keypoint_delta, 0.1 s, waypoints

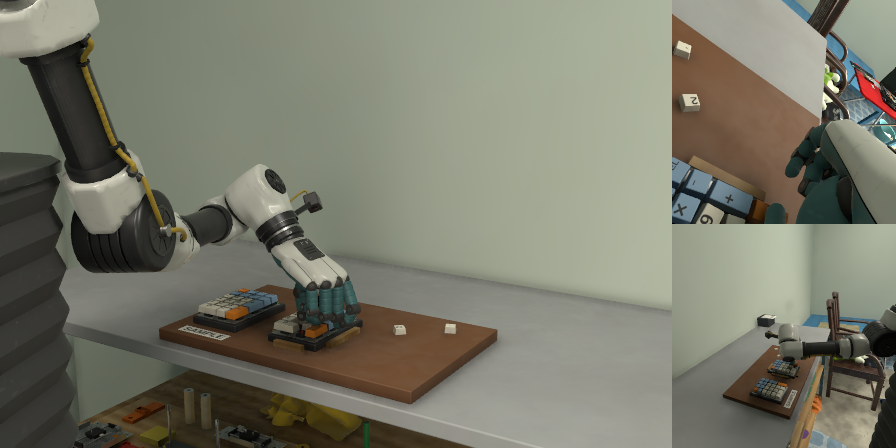R -17 435 1205, 4 100 -4, 78 -6 -62, 15, tips 19 26 108, 17 68 107, 6 43 74, -10 41 66, -21 40 59. Base. Camera 485, 0 22 97, 100 1 0

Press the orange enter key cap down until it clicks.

R499485494496499503503499498t499500499i500500500m500500500r501499499l500500499 B500500500
